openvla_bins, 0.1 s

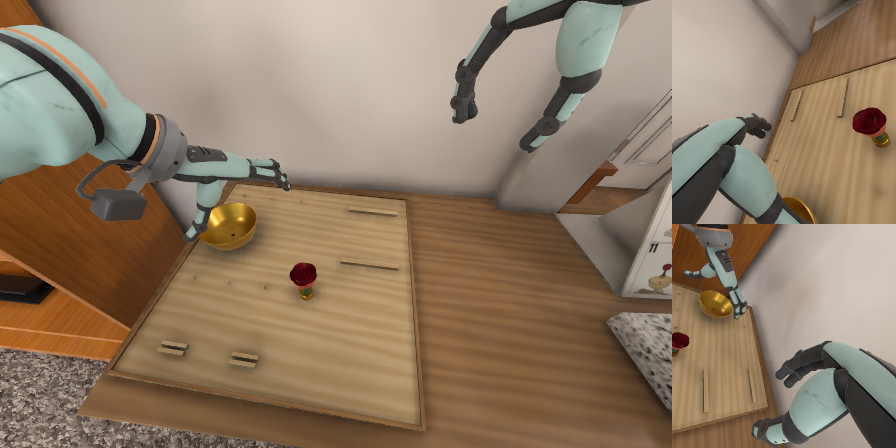R 135 -86 208, 1 67 75, -55 -62 56, 47, tips 13 10 105, 20 69 106, 6 69 105. L -127 -13 344, 1 67 74, -73 51 -46, 81, tips 12 31 89, 18 -110 90, 4 -111 91. Base. Head 0 21. Camera 374, 1 -68 -73

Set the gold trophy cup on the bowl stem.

128 128 128 128 128 128 148 128 128 128 128 128 128 128 128 128 128 128 128 128 128 128 255 128 128 128 128 128 128 128 128 128 128 129 129 128 128
